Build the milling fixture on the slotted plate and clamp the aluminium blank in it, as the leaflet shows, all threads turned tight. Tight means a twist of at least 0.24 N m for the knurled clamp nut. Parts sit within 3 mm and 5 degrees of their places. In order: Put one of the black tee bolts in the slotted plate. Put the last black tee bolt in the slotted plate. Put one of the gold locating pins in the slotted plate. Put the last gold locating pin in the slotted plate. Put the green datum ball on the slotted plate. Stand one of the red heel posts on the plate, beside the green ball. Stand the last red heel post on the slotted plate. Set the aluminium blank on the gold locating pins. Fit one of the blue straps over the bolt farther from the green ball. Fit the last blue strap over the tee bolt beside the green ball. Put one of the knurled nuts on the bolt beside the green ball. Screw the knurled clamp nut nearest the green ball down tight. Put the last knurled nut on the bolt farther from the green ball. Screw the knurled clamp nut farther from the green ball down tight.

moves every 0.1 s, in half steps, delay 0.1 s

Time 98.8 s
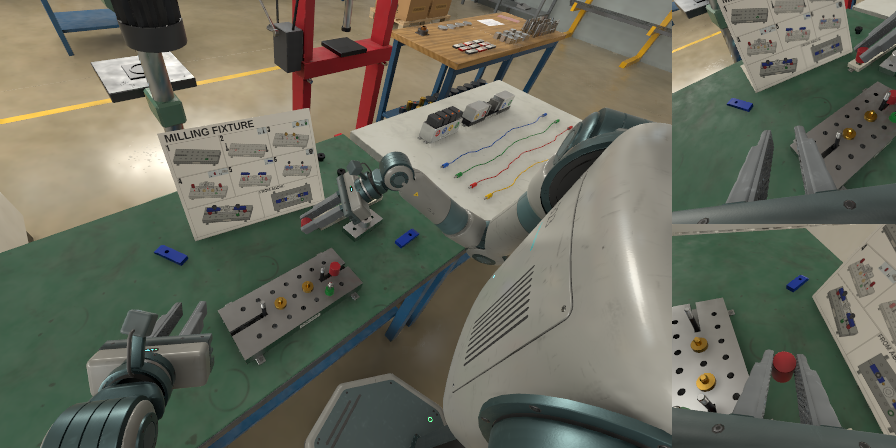C548 R494647373425565485480500598027e617648374 L453628309490562578599500512028e479628185

R433474364501464502500e394516490
R433480364498464501500e392514481
R433488364498466501500e393512474
R433496365498466501500e398508470
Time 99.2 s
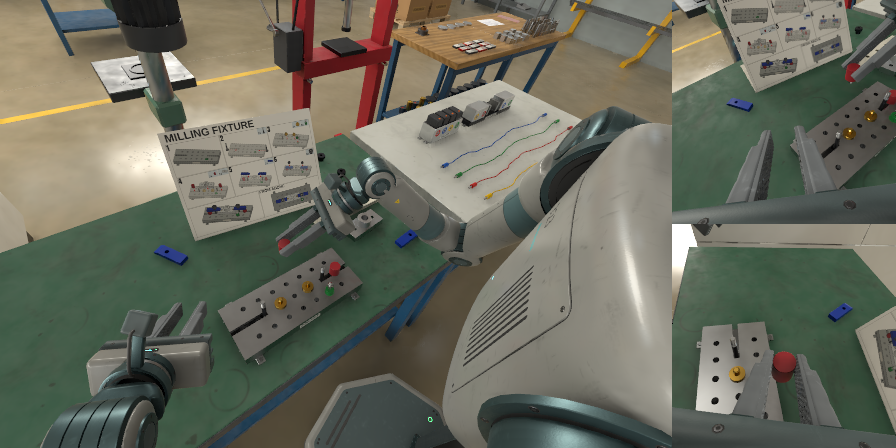C548 R483644350429564470461500592027e599650371 L453628309490562578599500512028e479628185

R436514366500466500500e409506465
R439532372500466500500e422506459
R446556388500470500500
R458574409498476501500
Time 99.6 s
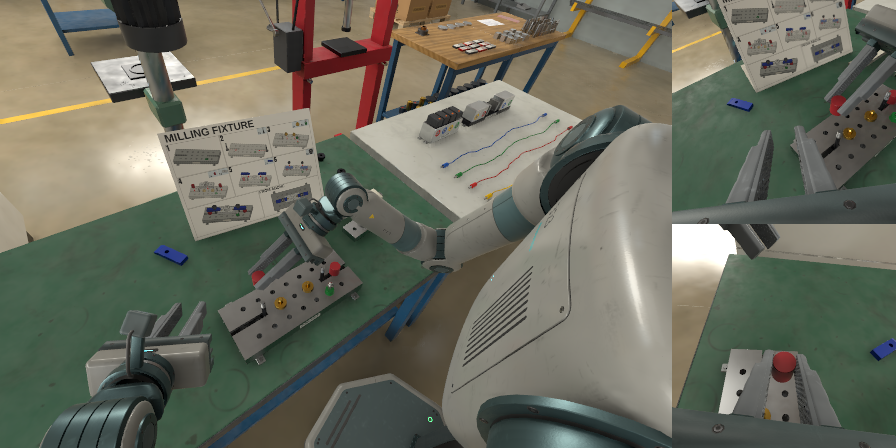C548 R472648329437565458445500583027e586651365 L453628309490562578599500512028e479628185

R475584441499484503500
R487584466
R499574487
R503560497500500500500
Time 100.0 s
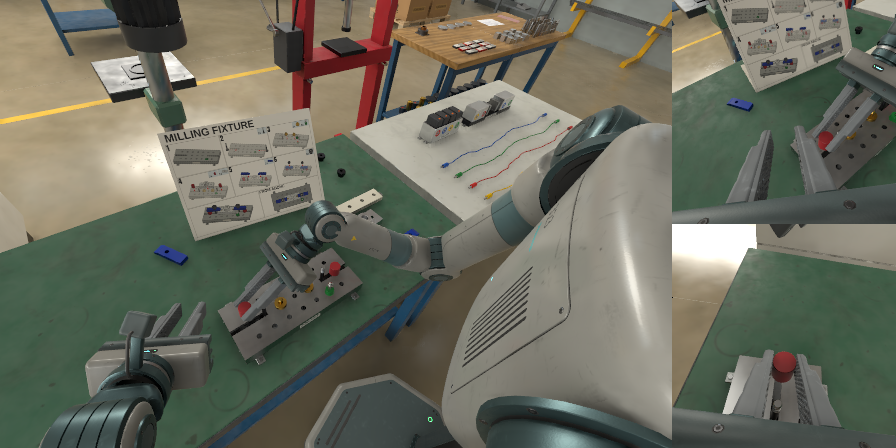C548 R468662321439564453439500579027e587653361 L453628309490562578599500512028e479628185

R503538501
hold
hold
hold
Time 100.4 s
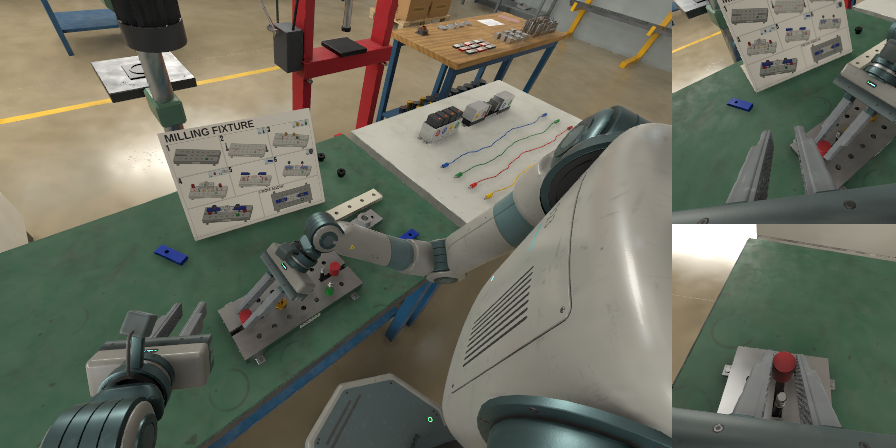C548 R468667321439564453439500579027e589653360 L453628309490562578599500512028e479628185

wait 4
R505496502
hold
hold
hold
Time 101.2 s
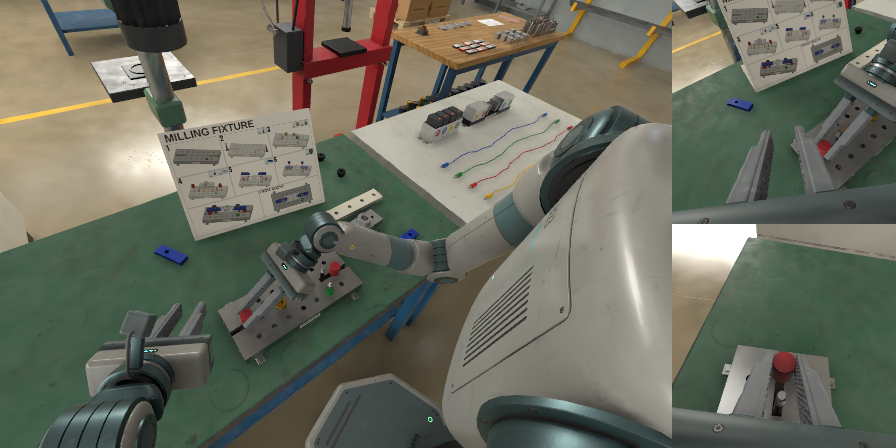C548 R468667322439564453439500579027e589653360 L453628309490562578599500512028e479628185

hold
R503502501
R503504501
R503508501
R502506499
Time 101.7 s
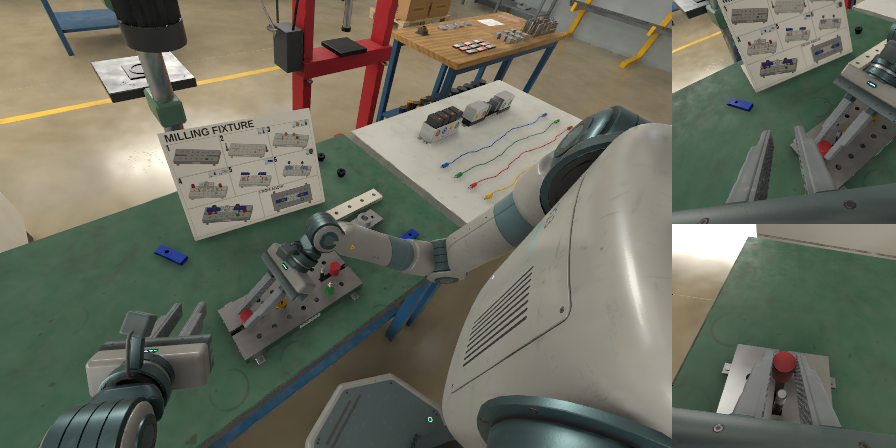C548 R468668322439564453439500579027e589653360 L453628309490562578599500512028e479628185

R502508499
R503506501
R503504501
hold
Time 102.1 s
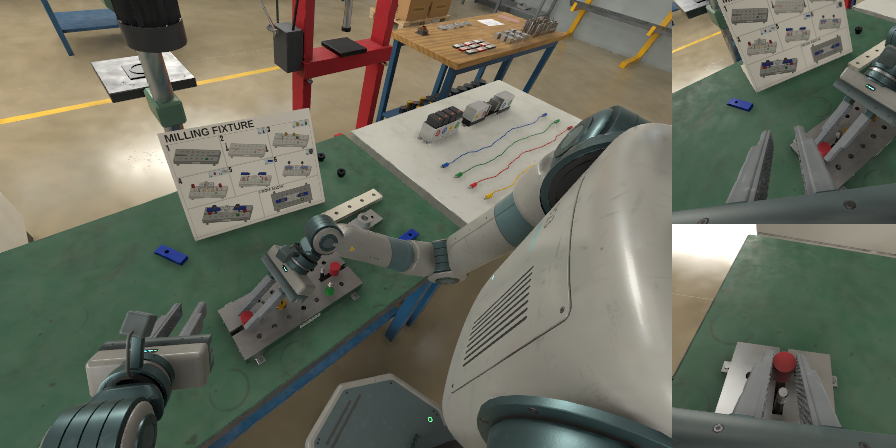C548 R468669322439564453439500579027e590653360 L453628309490562578599500512028e479628185

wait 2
R503504501
R503510501
R503512501
R503508501500500500511
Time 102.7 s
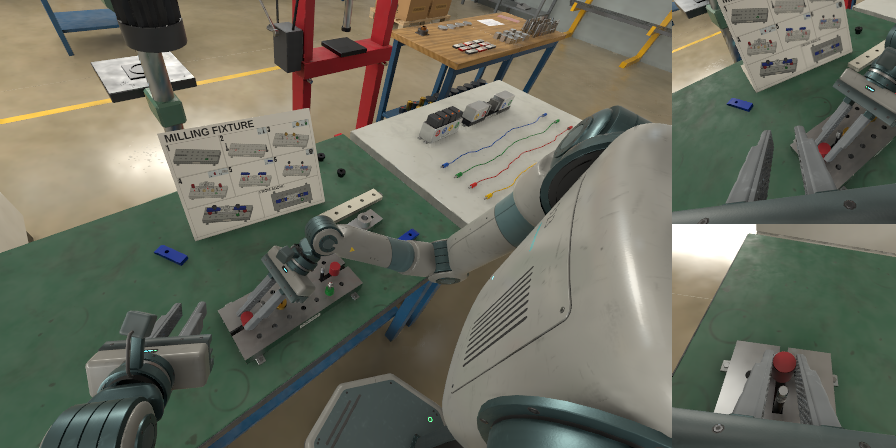C548 R468671322439564453439500579027e590653360 L453628309490562578599500512028e479628185

hold
hold
hold
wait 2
R503480501e492500497
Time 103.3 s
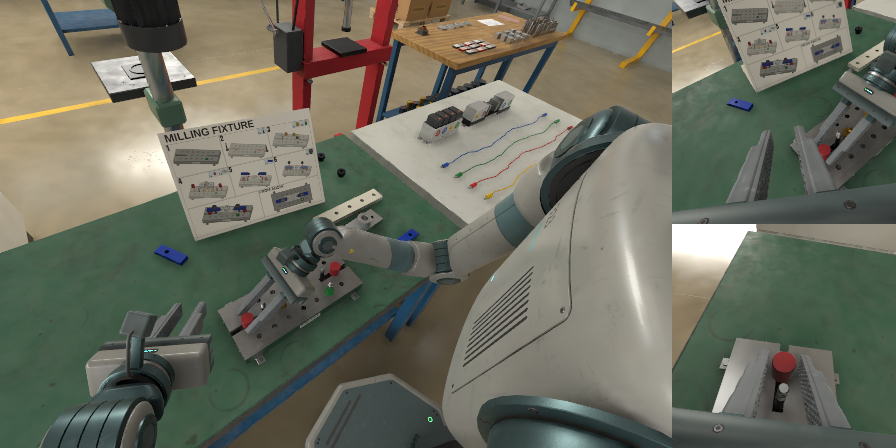C548 R468672322439564453439500579038e590654360 L453628309490562578599500512028e479628185

R503456501
R507424506
R516404515500500500504
R538402540
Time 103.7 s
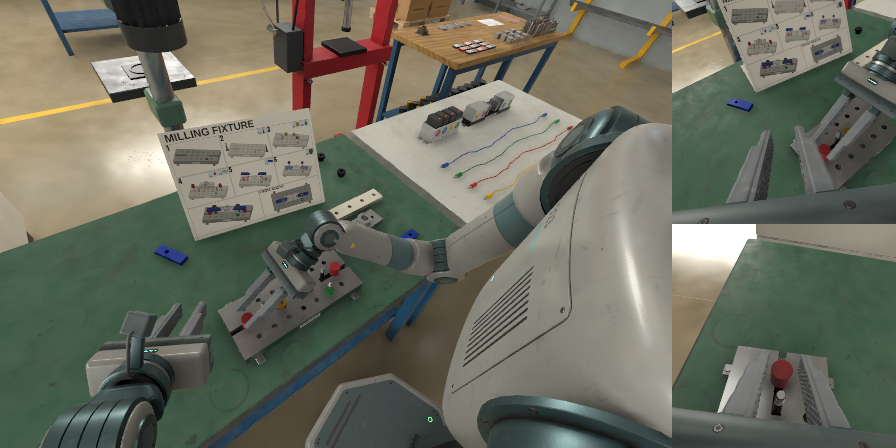C548 R469662322439564453439500579041e588653361 L453628309490562578599500512028e479628185

R562414568502500499503e520482561
R580436593502502499500
R592458605501502497504
R597476610
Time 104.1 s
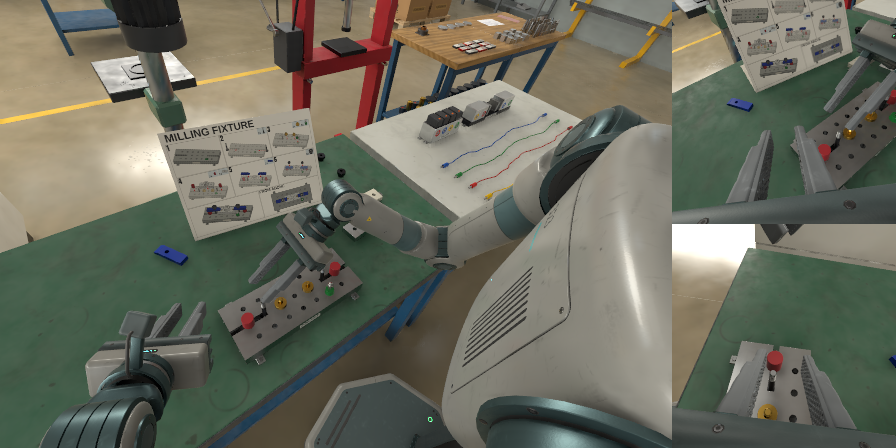C548 R480650335439565455440500580048e594650372 L453628309490562578599500512028e479628185

R599488610501502497503
R600498612e613462564
R600504612502502499503
R598510613502502499500
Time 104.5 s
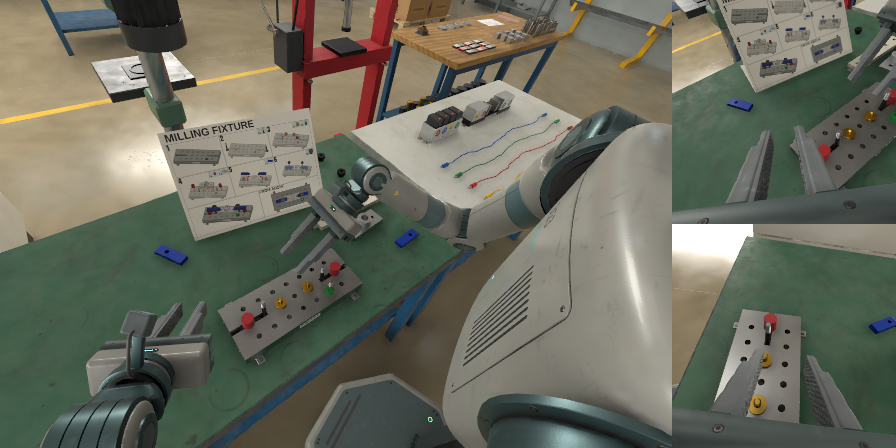C548 R496649354440566455441500581054e612644384 L453628309490562578599500512028e479628185

R598512613501502497503
R598516611501502497500e615444539
R598518611501502497504e610444528
R598522611502504499500e604444520
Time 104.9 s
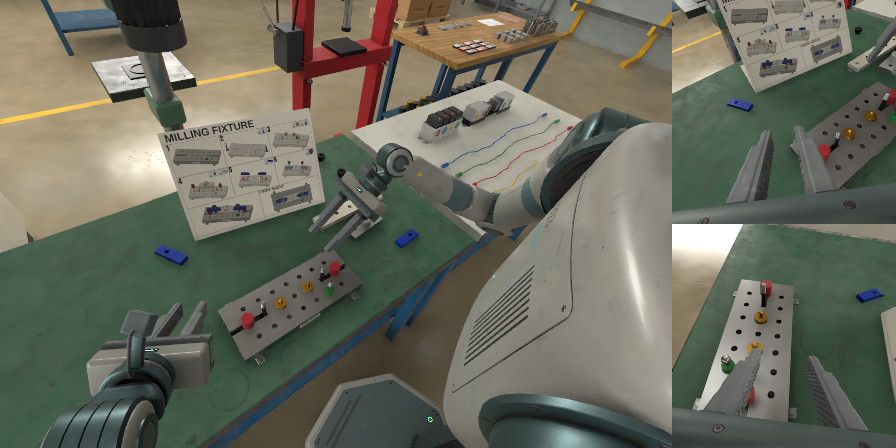C548 R512652373440567456442500581061e632635391 L454628309490562578599500512028e479628185

R598524611504504498503e598442516
R598526611e590444514
R597526610503502497503e577448509
R592526605
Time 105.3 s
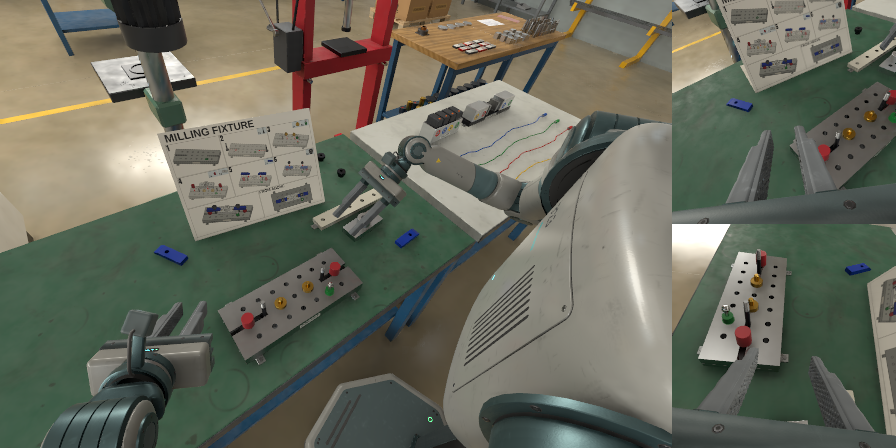C548 R527656391440568458443500582067e648625393 L454628309490562578599500512028e479628185

R587526598503502497500
R577524586
R565520574501502497503
R551516558502502499500
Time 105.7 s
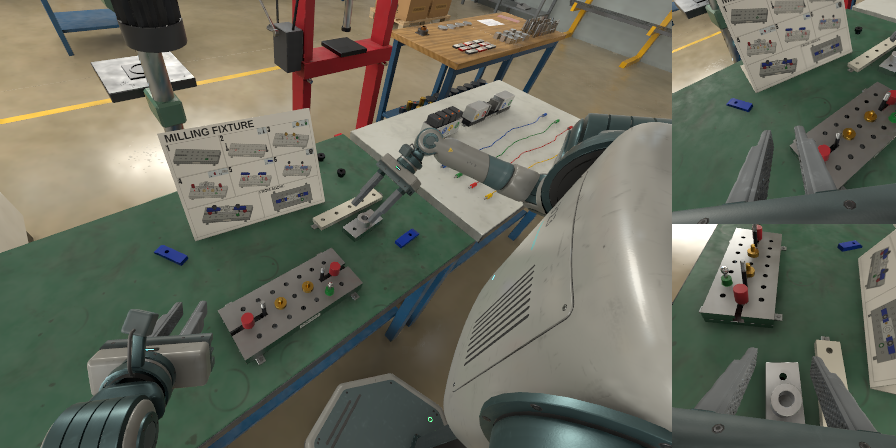C548 R540660406440569459444500583070e656619394 L454628309490562578599500512028e479628185

R540512543
R525508526502502499500
R514504511
hold
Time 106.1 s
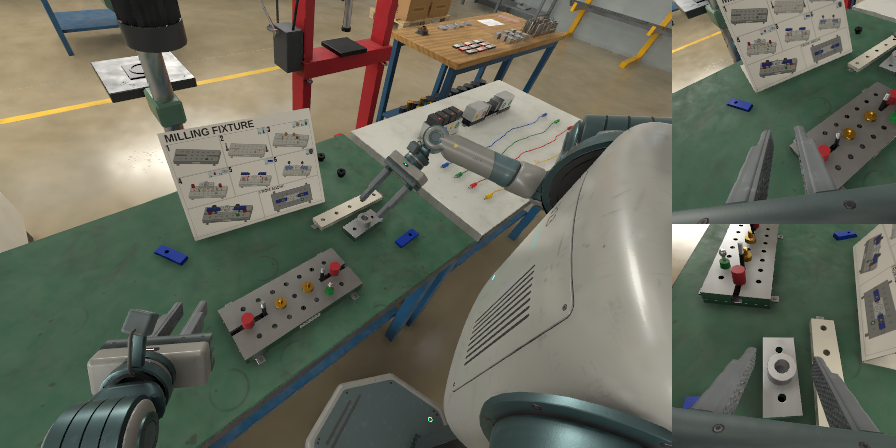C548 R545662412440569460444500583070e658618394 L454628309490562578599500512028e479628185

hold
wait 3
R500498496
hold
hold
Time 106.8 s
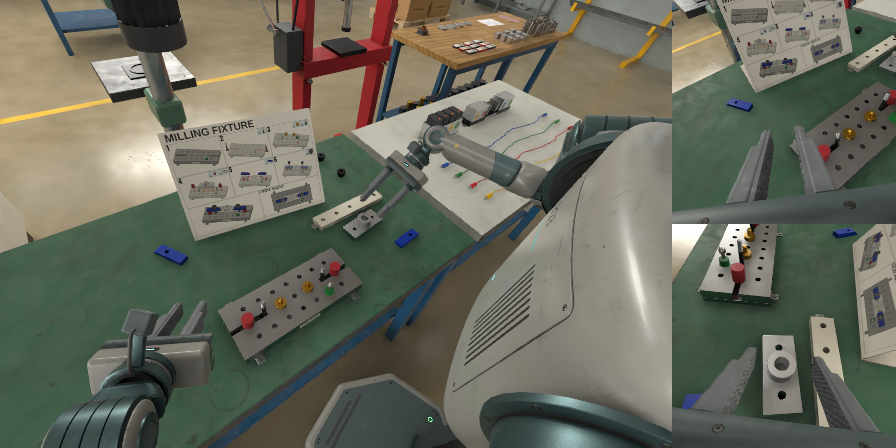C548 R545662412440569460445500583070e658617394 L454628309490562578599500512028e479628185

hold
R494514492500500500495
R486530489500500500487
R480548485
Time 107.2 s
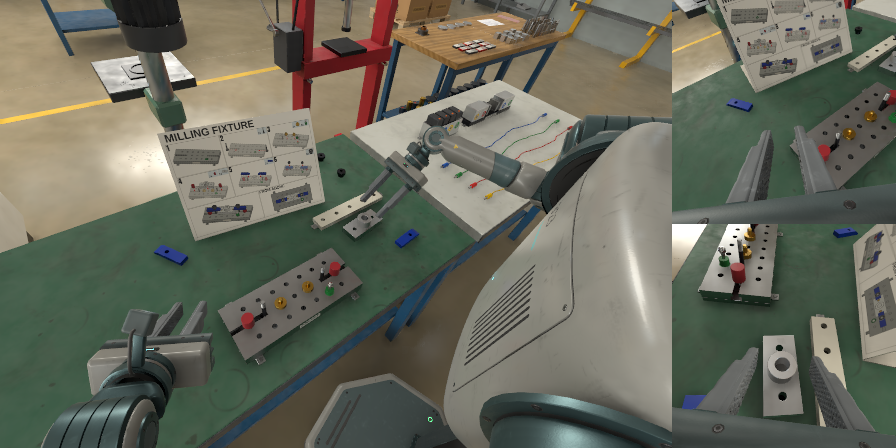C548 R545665411440569460445500583057e657619393 L454628309490562578599500512028e479628185

R480554485500500500495
R483550486e477532484
R489540490
R494526492
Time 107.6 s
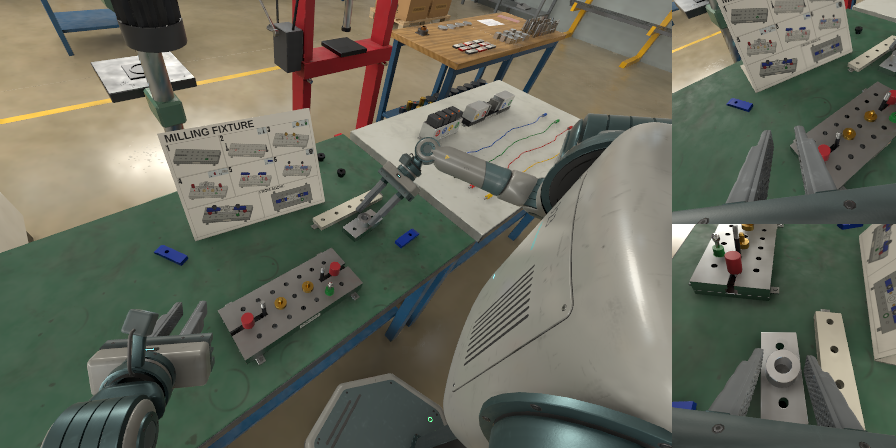C548 R541673410440569460444500583052e654623391 L454628309490562578599500512028e479628185

hold
hold
hold
R500500500500500500460
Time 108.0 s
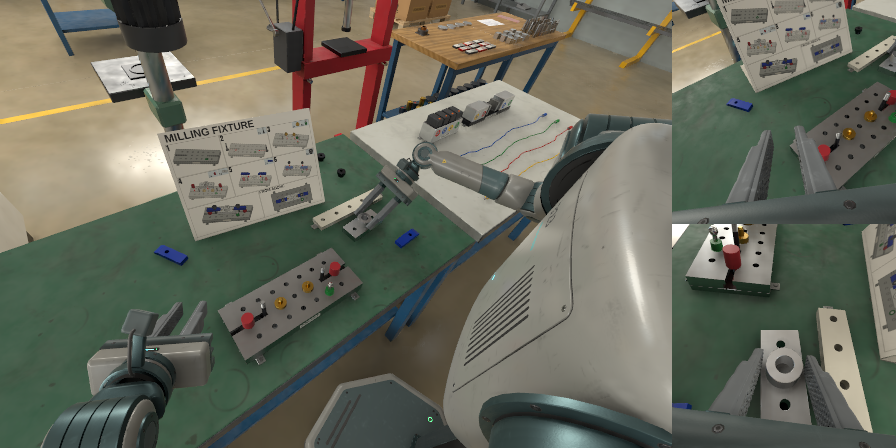C548 R541675409440569460445500583052e653624390 L454628309490562578599500512028e479628185

R500498500500500500460
R502498499500500500460
R502498499500500500490
R502498499500500500490
R501498497500500500490
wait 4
R500480496
R496458491
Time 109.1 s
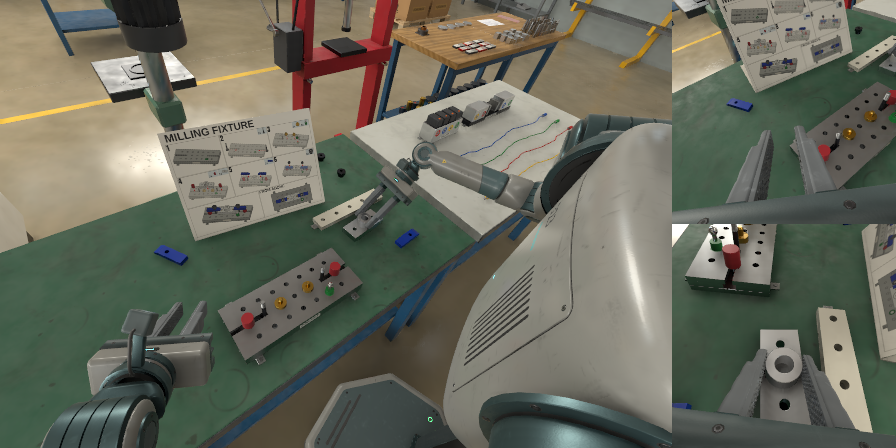C548 R541675409440569460445500583043e653624390 L454628309490562578599500512028e479628185

R482434475
R470418454500502500500
R452412430e489500509
R441412410501504502500
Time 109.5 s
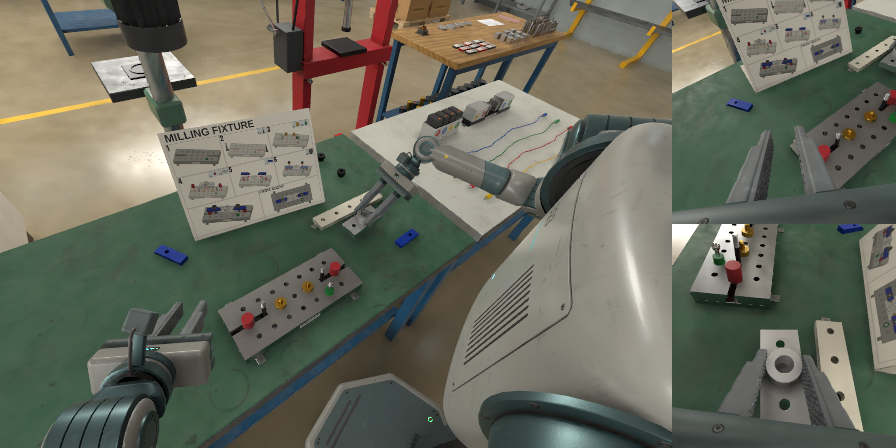C548 R538665405440570461445500584043e654622393 L454628309490562578599500512028e479628185

R432416399499504503500
R427422395499504503500
R426428391499504503500
R425436389499504503500e420544499
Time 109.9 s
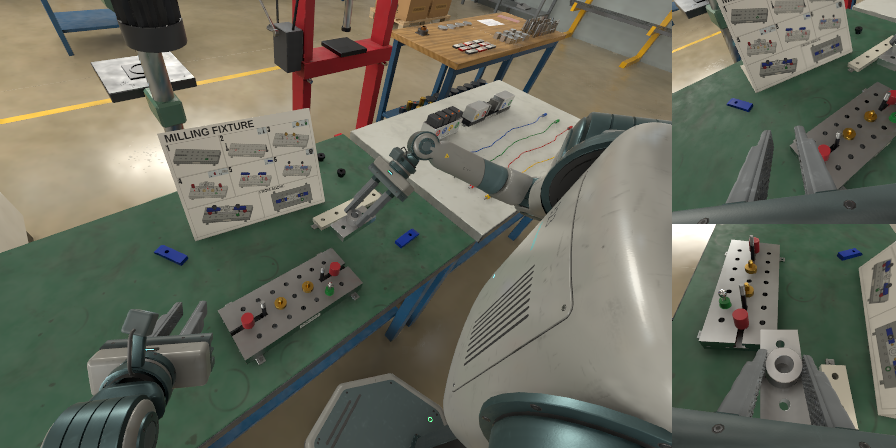C548 R527653389439570462447500585043e646625394 L454628309490562578599500512028e479628185

R424442388499506503500e404554493
R423448386e390560485
R420456383498504501500
R420466383498504501500
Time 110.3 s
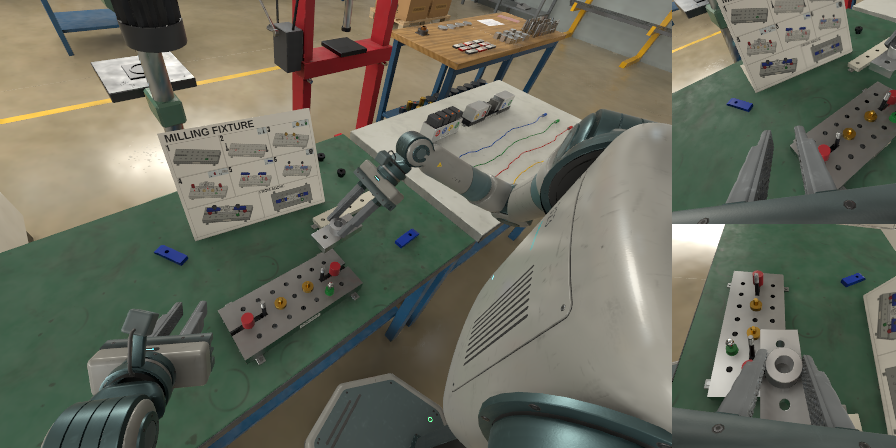C548 R514644371438570464450500586043e630635392 L454628309490562578599500512028e479628185

R419484381498506501500
R420502383
R429528394499504503500
R441552410
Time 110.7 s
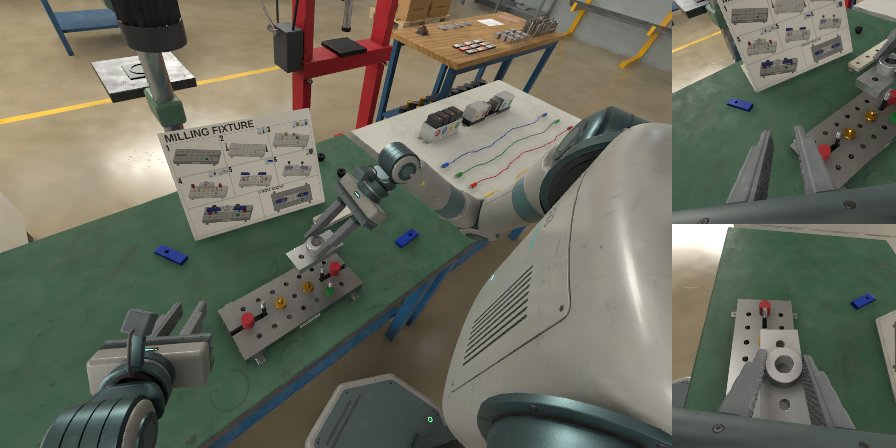C548 R500643352437570466452500588043e610645383 L453628309490562578599500512028e479628185

R460566437499502503500
R477572460
R492564482e519516456
R499554494e523510469
